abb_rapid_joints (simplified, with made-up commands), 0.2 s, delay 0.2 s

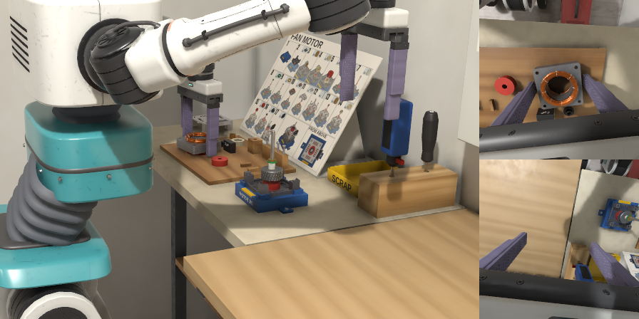R joints 119 41 -102 90 -69 98 -132, 480 -225 257, 0 0 -100, 0 100 0, 128. L joints 87 71 -99 115 -96 79 -124, 392 337 26, 0 0 -100, -19 98 0, 96. Torso joints 328. Base. Camera -267 -1302 575, 40 86 -31, 91 -42 2
T_ROB_R: MoveAbsJ [118.8,41.4,-101.5,89.7,-68.7,97.9,-132.3], v10, fine, tool0;
T_ROB_R: g_MoveTo 128.0;
T_ROB_L: MoveAbsJ [86.8,71.3,-99.3,115.1,-96.3,79.4,-124.5], v10, fine, tool0;
T_ROB_L: g_MoveTo 95.6;
Set_torso [328.2];
Set_base [0.0,0.0,0.0];

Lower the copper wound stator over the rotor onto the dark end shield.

T_ROB_L: g_MoveTo 55.6;
Set_base [-0.1,0.0,0.0];
